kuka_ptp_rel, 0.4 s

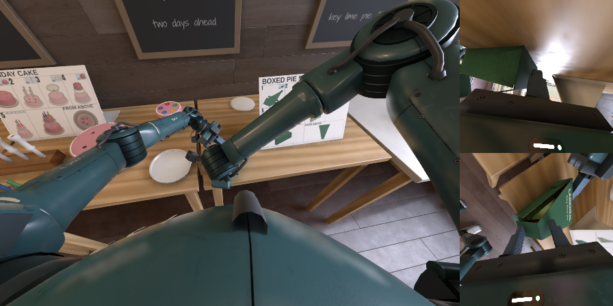R joints 106 -6 -124 110 -115 65 36, 388 48 99, 48 0 -88, 88 -1 48, 50. L joints 65 14 -82 30 -48 79 -107, 547 57 33, -25 -78 -58, 95 -30 -1, 0. Torso joints 396. Base. Head 5 51. Camera 105 7 539, 63 6 -77, 9 -100 0

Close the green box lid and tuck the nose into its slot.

R: PTP_REL {A1 -10.31, A2 -3.37, A3 -3.64, A4 -1.01, A5 -16.67, A6 11.88, A7 9.06}
R: GRIP(49.7)
L: PTP_REL {A1 -0.12, A2 -0.22, A3 0.02, A4 -0.49, A5 0.01, A6 0.09, A7 -0.32}
L: GRIP(0.3)
SET_torso({t1 1.7})
